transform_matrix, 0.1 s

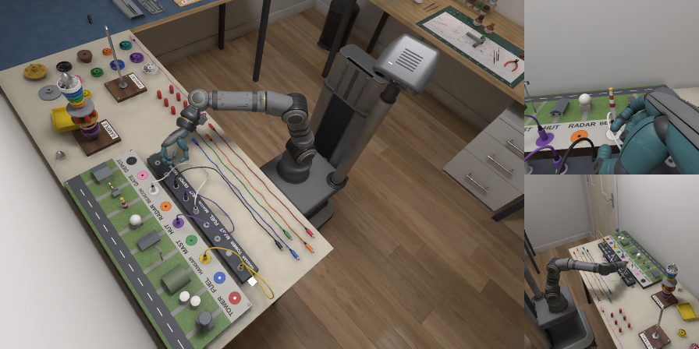R 548 -126 109, 31 70 -64, 92 -38 3, 11, tips 14 23 90, 14 56 91, 5 36 62. Base. Camera 805 411 987, -43 -33 -84, -75 65 13
matrix: 0.224 0.924 0.310 0.548 0.600 -0.381 0.704 -0.126 0.768 0.028 -0.640 0.109; gripper: 0.011; thumb: 0.014 0.023 0.090; index: 0.014 0.056 0.091; middle: 0.005 0.036 0.062
base: 0.000 0.000 0.000

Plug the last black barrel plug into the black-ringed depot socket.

matrix: 0.206 0.937 0.283 0.523 0.622 -0.348 0.701 -0.098 0.756 0.032 -0.654 0.149; gripper: 0.009; thumb: 0.014 0.024 0.090; index: 0.014 0.055 0.091
